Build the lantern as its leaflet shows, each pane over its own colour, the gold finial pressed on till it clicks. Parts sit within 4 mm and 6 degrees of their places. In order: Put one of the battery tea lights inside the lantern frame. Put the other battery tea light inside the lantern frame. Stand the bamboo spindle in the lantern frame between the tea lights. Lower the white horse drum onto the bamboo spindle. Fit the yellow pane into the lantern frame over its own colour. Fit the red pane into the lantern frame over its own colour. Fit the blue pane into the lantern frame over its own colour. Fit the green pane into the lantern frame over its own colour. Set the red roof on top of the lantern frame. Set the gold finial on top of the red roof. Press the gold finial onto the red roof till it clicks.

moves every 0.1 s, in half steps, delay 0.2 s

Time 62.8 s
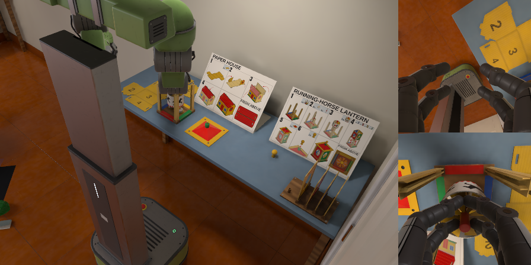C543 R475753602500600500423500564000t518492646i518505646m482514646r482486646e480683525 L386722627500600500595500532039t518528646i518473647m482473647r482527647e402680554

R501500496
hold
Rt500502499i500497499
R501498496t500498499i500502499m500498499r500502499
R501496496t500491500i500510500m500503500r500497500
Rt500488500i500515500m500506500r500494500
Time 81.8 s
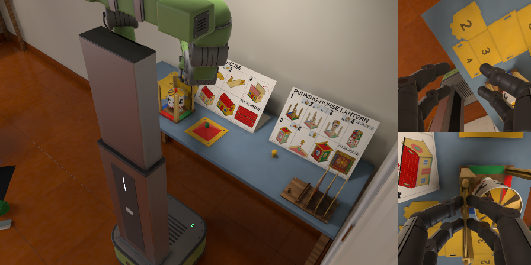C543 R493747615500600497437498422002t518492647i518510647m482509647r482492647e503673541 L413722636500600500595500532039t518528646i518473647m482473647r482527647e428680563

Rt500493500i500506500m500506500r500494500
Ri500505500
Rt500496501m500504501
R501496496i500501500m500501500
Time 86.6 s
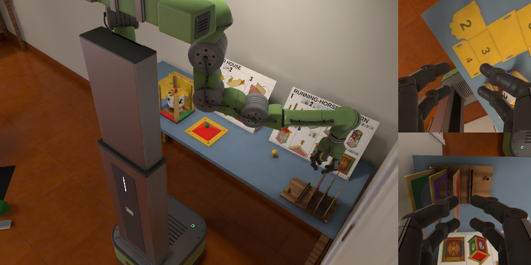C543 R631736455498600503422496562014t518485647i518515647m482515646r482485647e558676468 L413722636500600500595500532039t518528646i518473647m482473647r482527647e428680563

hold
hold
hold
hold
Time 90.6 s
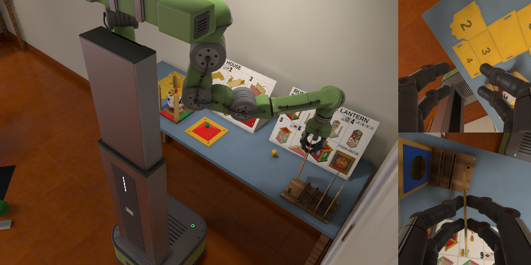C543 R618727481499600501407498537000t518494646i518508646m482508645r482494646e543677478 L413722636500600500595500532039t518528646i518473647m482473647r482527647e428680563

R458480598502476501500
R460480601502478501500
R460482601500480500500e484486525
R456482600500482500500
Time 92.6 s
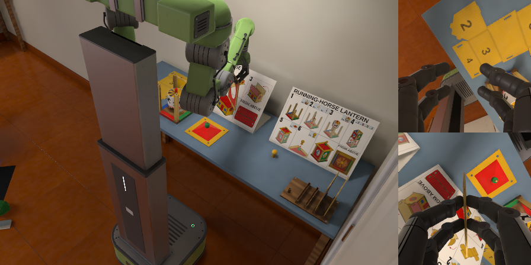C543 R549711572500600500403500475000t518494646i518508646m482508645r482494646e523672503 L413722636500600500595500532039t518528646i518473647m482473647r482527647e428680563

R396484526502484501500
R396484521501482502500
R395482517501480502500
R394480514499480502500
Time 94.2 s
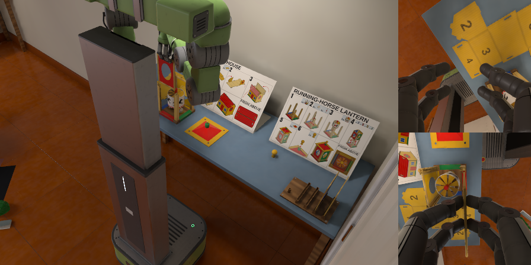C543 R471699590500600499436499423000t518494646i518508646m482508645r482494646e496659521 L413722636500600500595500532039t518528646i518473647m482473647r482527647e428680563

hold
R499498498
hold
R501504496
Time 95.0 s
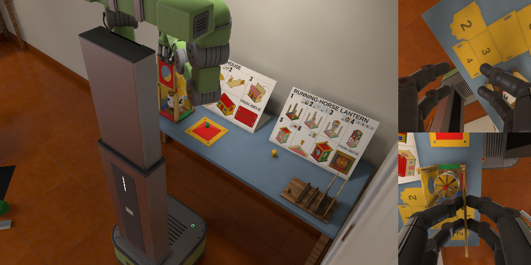C543 R471702590500600499436499423000t518494646i518508646m482508645r482494646e496661520 L413722636500600500595500532039t518528646i518473647m482473647r482527647e428680563

R499516498e499506498
R499510496e501504498
R501504496e501502498
Re500502500
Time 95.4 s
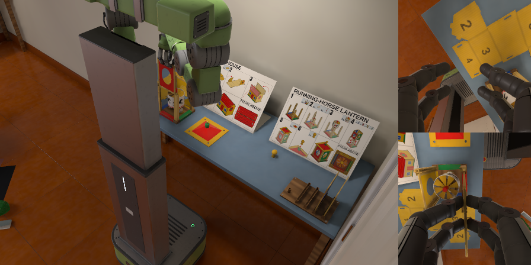C543 R471706590501600499436500423000t518494646i518508646m482508645r482494646e496662520 L413722636500600500595500532039t518528646i518473647m482473647r482527647e428680563

hold
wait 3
R502498494
hold
hold
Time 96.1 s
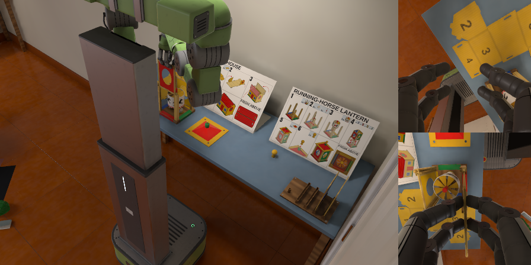C543 R471706590501600499436500423000t518494646i518508646m482508645r482494646e496662519 L413722636500600500595500532039t518528646i518473647m482473647r482527647e428680563

hold
R501512498
R501532498499502502500
R501556498
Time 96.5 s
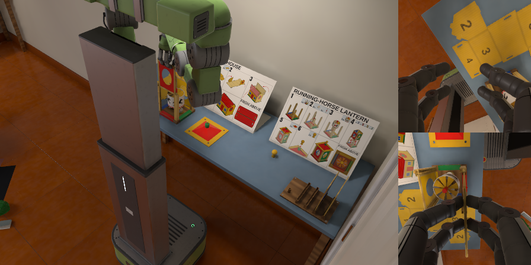C543 R471706589501600499436500423000t518494646i518508646m482508645r482494646e496662519 L413722636500600500595500532039t518528646i518473647m482473647r482527647e428680563

R501574496
R501588496
R501596496
R501596496
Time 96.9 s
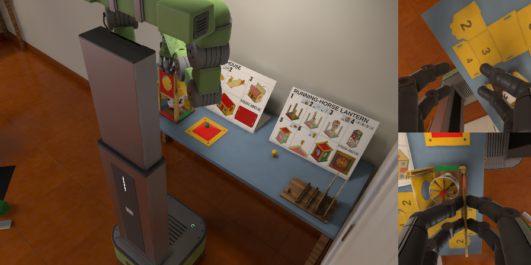C543 R471720590500600498435499424000t518494646i518508646m482508645r482494646e497672519 L413722636500600500595500532039t518528646i518473647m482473647r482527647e428680563

R501588496
R501568498
R501544498
R501528496
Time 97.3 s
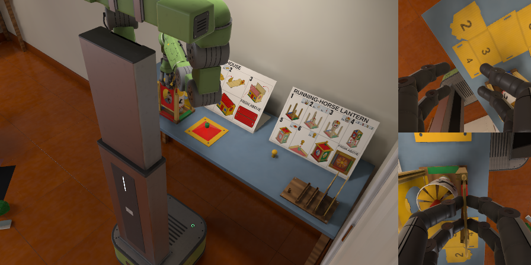C543 R471741590500600498435498424000t518494646i518508646m482508645r482494646e497681518 L413722636500600500595500532039t518528646i518473647m482473647r482527647e428680563

R501518496t500515492i500476486m500477487r500522487
R501510498t500505498i500491497m500492497r500508497
Rt500499500i500501500m500501500r500499500
Rt500499500i500501500m500501500r500499500
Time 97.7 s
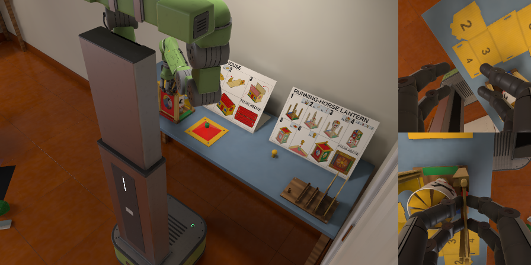C543 R472747590500600498435499424000t518494646i518508646m482508646r482494646e497682518 L413722636500600500595500532039t518528646i518473647m482473647r482527647e428680563

R499500496t500499499i500502499m500501499r500499499
Rt500498499i500502499m500502499r500498499
Rt500495500i500505500m500505500r500494500
R501498498t500494500m500506500r500493500
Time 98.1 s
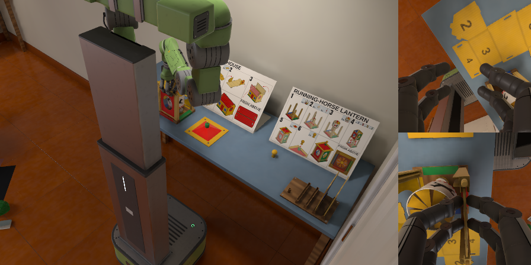C543 R471747590500600499435499424002t518492646i518510647m482510646r482492646e497683517 L413722636500600500595500532039t518528646i518473647m482473647r482527647e428680563

Rt500496501m500504501r500495501
R501486496m500501501
R501468496
R506454493t500499500
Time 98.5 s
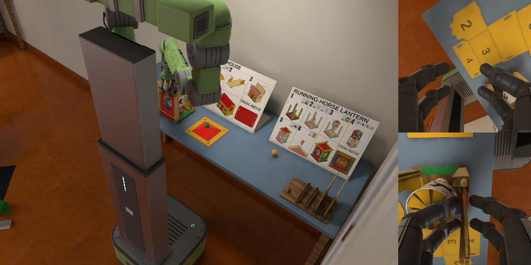C543 R471747590500600499435499424012t518486646i518514647m482515646r482486646e497683517 L413722636500600500595500532039t518528646i518473647m482473647r482527647e428680563

R515448490500504500500
R538454478500512500500
R563468464500518500500
R583482458500524500500
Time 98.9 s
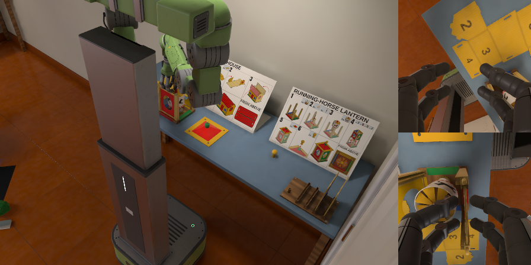C543 R474737588499600499433499426014t518485647i518515647m482515647r482485647e499680514 L413722636500600500595500532039t518528646i518473647m482473647r482527647e428680563

R595492453499526498500e536502448
R600498452499526498500
R603500455500526500500
R602500457498526499500
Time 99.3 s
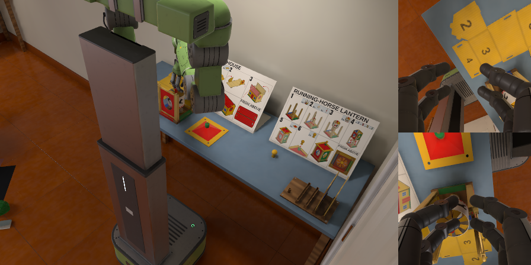C543 R492733579499600500421499439014t518485647i518515647m482515647r482485647e507681503 L413722636500600500595500532039t518528646i518473647m482473647r482527647e428680563

R602500459499524498500
R603500462499522498500
R603500462499522498500
R604500460501520498500
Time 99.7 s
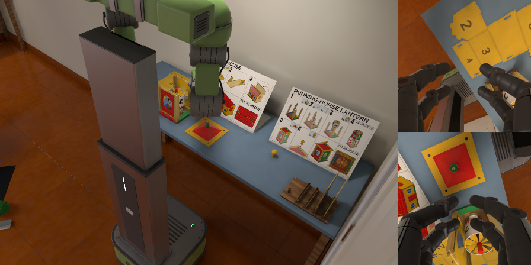C543 R512733572499600500412499453014t518485647i518515647m482515647r482485647e511682495 L413722636500600500595500532039t518528646i518473647m482473647r482527647e428680563

R604500458501518498500
R603498455499518498500
R602500453498518499500e512490489
R599500448498518499500
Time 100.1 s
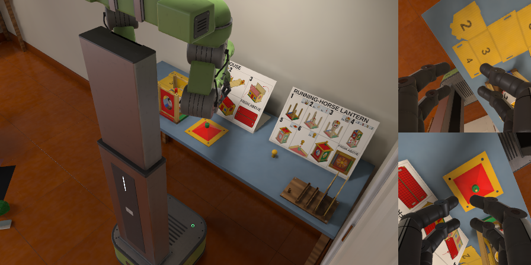C543 R534733564499600500406499466014t518485647i518515647m482515647r482485647e515683490 L413722636500600500595500532039t518528646i518473647m482473647r482527647e428680563

R596500443499516498500
R593500438501514498500
R589500432501516498500
R584500427499516498500
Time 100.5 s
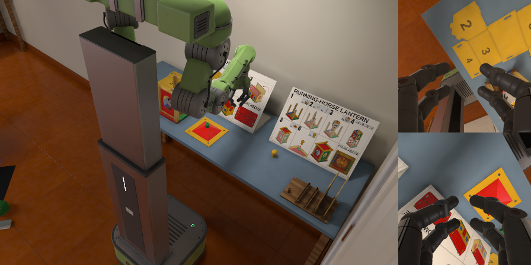C543 R559733551499600500402499480014t518485647i518515647m482515647r482485647e518681487 L413722636500600500595500532039t518528646i518473647m482473647r482527647e428680563

R581500424499514498500
R576500418498516499500
R571500415498516499500
R566500411501516498500
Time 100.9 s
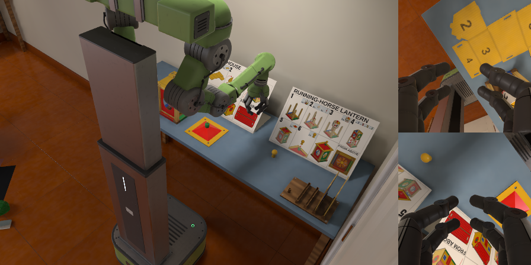C543 R575733538499600500400499490014t518485647i518515647m482515647r482485647e520681485 L413722636500600500595500532039t518528646i518473647m482473647r482527647e428680563

R563500408501518498500e514490489
R559500405498518499500
R558498404498518499500
R558498404498520499500
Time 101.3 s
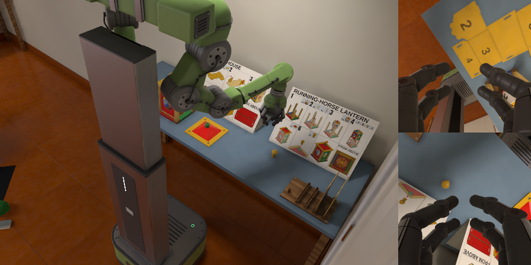C543 R591733516499600501400499505014t518485647i518515647m482515647r482485647e523679482 L413722636500600500595500532039t518528646i518473647m482473647r482527647e428680563

R558500404498520499500
R558500404498520499500
R558500404498522499500
R559498407499524498500
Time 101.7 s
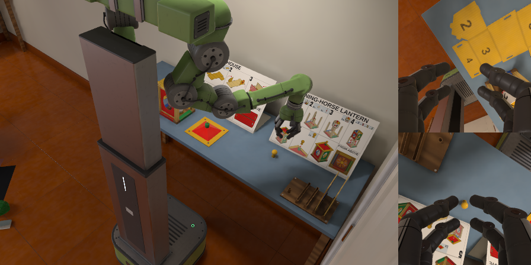C543 R604732496498600501402498519014t518485647i518515647m482515647r482485647e531678480 L413722636500600500595500532039t518528646i518473647m482473647r482527647e428680564

R559498407499524498500
R560498409498526499500
R564498411498526499500
R568498412498526499500
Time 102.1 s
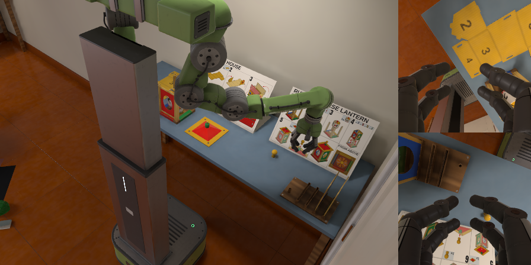C543 R615732478499600501406498535014t518485647i518515647m482515647r482485647e539677477 L413722636500600500595500532039t518528646i518473647m482473647r482527647e428680564

R567498414499526498500
R565498421499526498500
R558502430500524500500
R544510449501518498500
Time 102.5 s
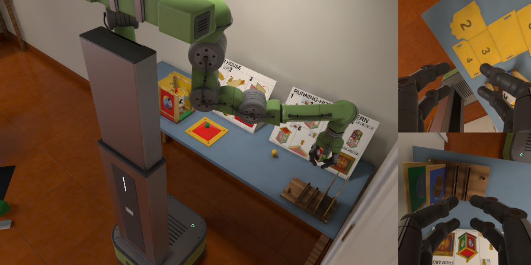C543 R632732457498600501416498555014t518485647i518515647m482515647r482485647e559673468 L413722636500600500595500532039t518528646i518473647m482473647r482527647e428680564

R525518472499510498500
R508516488
hold
R498498501
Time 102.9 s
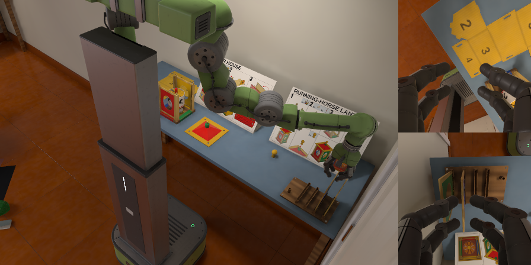C543 R640735447498600502423497564014t518485647i518515647m482515647r482485647e566671464 L413722636500600500595500532039t518528646i518473647m482473647r482527647e428680563

hold
hold
hold
hold
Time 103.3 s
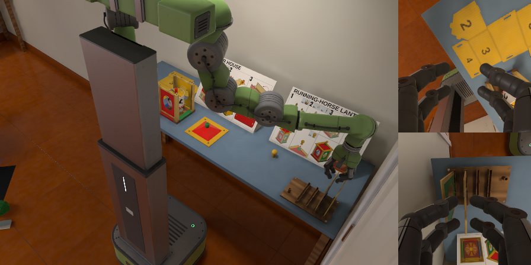C543 R640736447499600501423498564014t518485647i518515647m482515647r482485647e566671464 L413722636500600500595500532039t518528646i518473647m482473647r482527647e428680563

R498498501
hold
hold
R496514499
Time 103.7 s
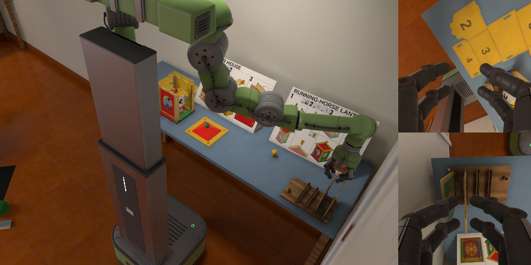C543 R640736447499600501423498564014t518485647i518515647m482515647r482485647e566671464 L413722636500600500595500532039t518528646i518473647m482473647r482527647e428680563

R496532499502500501500
R498544501501500502500
R498550499501500502500t500503500i500497500m500497500r500503500
R498540499t500505500i500495500m500495500r500505500
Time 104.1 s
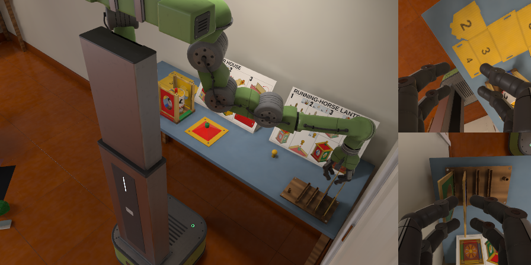C543 R640739447498600502423498564014t518485647i518515647m482515647r482485647e566673464 L413722636500600500595500532039t518528646i518473647m482473647r482527647e428680563

R496526501i500495500m500495500r500505500
R496510501t500505500i500495500m500495500r500505500
Rt500505500i500495500m500495500r500505500
Rt500505500i500495500m500495500r500505500
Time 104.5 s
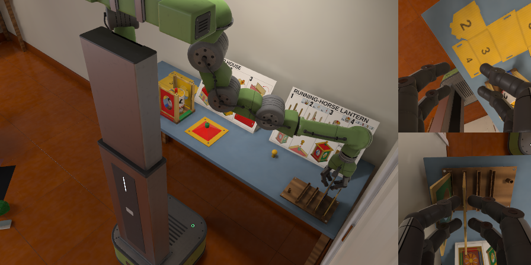C543 R640749448497600502423496563005t518489647i518511647m482511647r482489647e567675464 L413722636500600500595500532039t518528646i518473647m482473647r482527647e428680563

Rt500501499i500498499m500498499r500502499
Rt500509495i500486493m500486493r500513493
R499496498t501517490i500475485m500475485r500524485e502492501
R499486498t501522487i500469480m500469480r500531480
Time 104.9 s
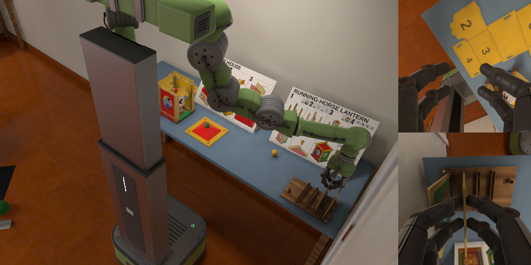C543 R640748448497600502423496564001t518492647i518509648m482509647r482492647e567675464 L413722636500600500595500532039t518528646i518473647m482473647r482527647e428680563

R498472499t500521488i500470481m500470481r500530481
R498456499r500529482
R498446499t500520489m500471482
R498450499
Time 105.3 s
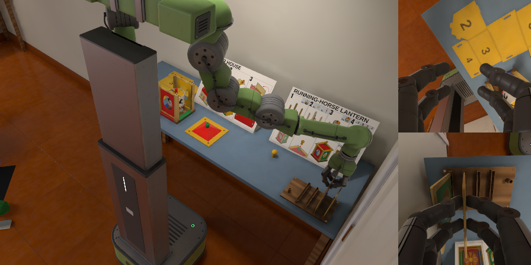C543 R640744447497600502423497564000t518493645i518507646m482507646r482493646e567673464 L413722636500600500595500532039t518528646i518473647m482473647r482527647e428680563

R501460498
R499478498
hold
R498498499
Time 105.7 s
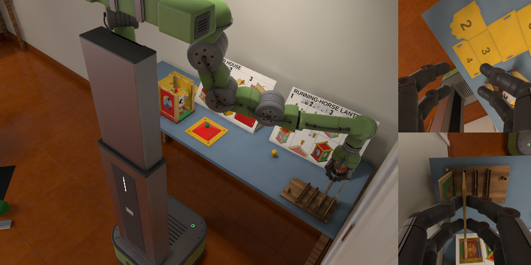C543 R640735447497600502423497564000t518493646i518507646m482507646r482493646e567670464 L413722636500600500595500532039t518528646i518473647m482473647r482527647e428680563

hold
R497496503
R488494513
R477488529
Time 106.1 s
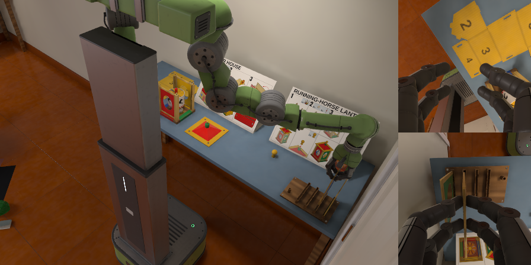C543 R640735447497600502423496564000t518493646i518507646m482507646r482493646e567670464 L413722636500600500595500532039t518528646i518473647m482473647r482527647e428680563

R463482554
R451476573
R446474584
R446472590
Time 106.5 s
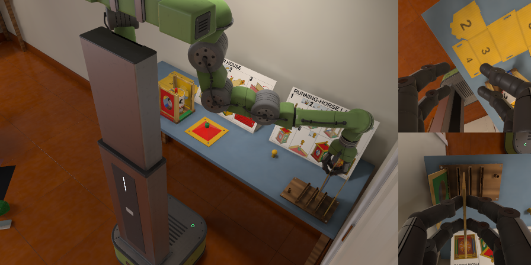C543 R635732456498600502423497564000t518493646i518507646m482507646r482493646e558673469 L413722636500600500595500532039t518528646i518473647m482473647r482527647e428680563

R447474593
R449476593
R453476595e460494530
R455478595500500500500
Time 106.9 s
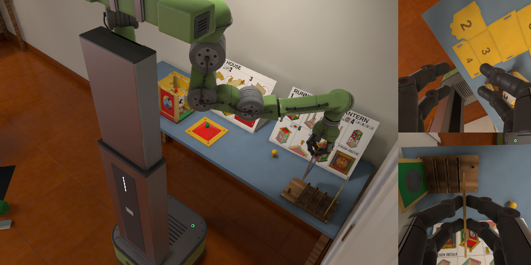C543 R623726476498600502423498564000t518493646i518507646m482507646r482493646e547675477 L413722636500600500595500532039t518528646i518473647m482473647r482527647e428680563

R455480595
R455480595
R455480595
R455482595
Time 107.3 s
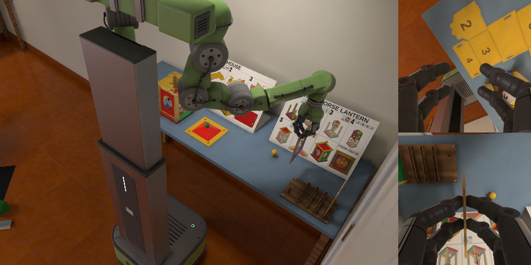C543 R615722495499600501423498564000t518493646i518507646m482507646r482493646e541674482 L413722636500600500595500532039t518528646i518473647m482473647r482527647e428680563

R455482595
R451484594
R448484591
R444484590
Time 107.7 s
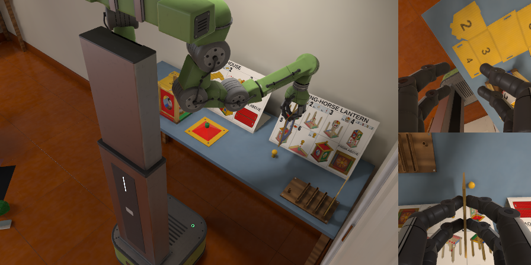C543 R605718516499600501423498564000t518493646i518507646m482507646r482493646e536674487 L413722636500600500595500532039t518528646i518473647m482473647r482527647e428680563

R441484587
R438484584
R435484579
R430486575e484492525
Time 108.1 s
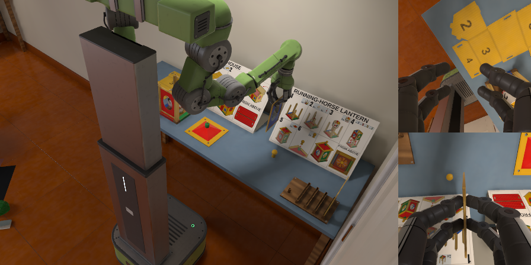C543 R591714539499600501423498564000t518493646i518507646m482507646r482493646e533674494 L413722636500600500595500532039t518528646i518473647m482473647r482527647e428680563

R426486572e483492522
R421486568
R419486563
R416486559
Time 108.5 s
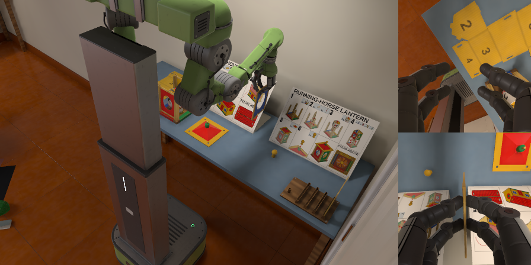C543 R575711556499600501423498564000t518493646i518507646m482507646r482493646e529672499 L413722636500600500595500532039t518528646i518473647m482473647r482527647e428680563

R413484555
R409484552
R407484547500500500500
R406484543
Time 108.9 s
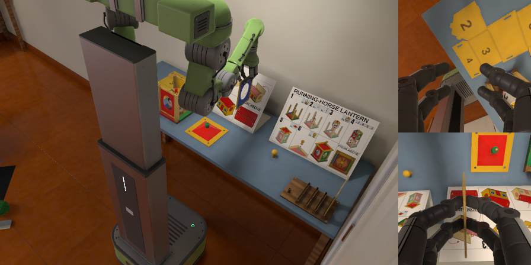C543 R556708570499600501423498564000t518493646i518507646m482507646r482493646e524672505 L413722636500600500595500532039t518528646i518473647m482473647r482527647e428680563

R405484539
R403482538e474484524
R402482536e472480523
R402480534e471482527
